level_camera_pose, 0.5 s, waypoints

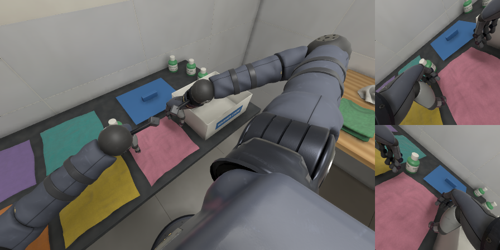R -51 496 414, -6 100 -6, -73 0 69, 48, tips 15 16 125, 21 78 126, 4 80 125, -12 78 122, -28 80 109. L -196 496 297, 7 100 5, 54 0 -84, 47, tips 15 -17 124, 21 -77 126, 4 -79 125, -12 -78 122, -28 -79 109. Base. Head -48 52. Camera 601, 0 79 62, 100 0 0
R487624353494600494427500569048t500500500i500500500m500500500r500500500l500500500 L451624324507600505554500416047t500500500i500500500m500500500r500500500l500500500 B500500500 E500500

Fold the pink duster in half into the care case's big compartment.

R486643352494600494428500569045t500501500i500498500m500497500 L452643325507600505554500416044i500501500m500502500l500499500
